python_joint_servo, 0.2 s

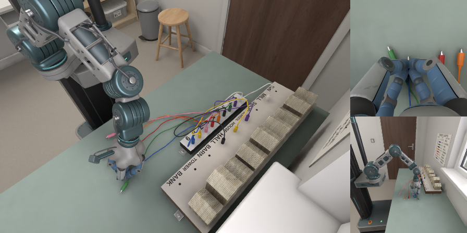R joints 65 -73 47 97 25 39 -133, 524 -217 766, -6 -34 -94, -58 77 -24, 4, tips 0 -9 159, 11 0 159, 0 14 160, -14 0 160. Torso joints 552. Camera 841 -270 1404, -43 41 -80, 74 68 -5
arm.servo_j([1.142, -1.271, 0.816, 1.697, 0.434, 0.687, -2.326])
arm.gripper.move(0.004)
arm.move_thumb(0.000, -0.009, 0.159)
arm.move_index(0.011, 0.000, 0.159)
arm.move_middle(0.000, 0.014, 0.160)
arm.move_ring(-0.014, 0.000, 0.160)
torso.move(0.552)

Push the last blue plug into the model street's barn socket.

arm.servo_j([1.141, -1.268, 0.823, 1.695, 0.434, 0.684, -2.327])
arm.gripper.move(0.000)
arm.move_thumb(0.000, -0.003, 0.156)
arm.move_index(0.002, 0.000, 0.154)
arm.move_middle(0.000, 0.002, 0.155)
arm.move_ring(-0.002, 0.000, 0.155)
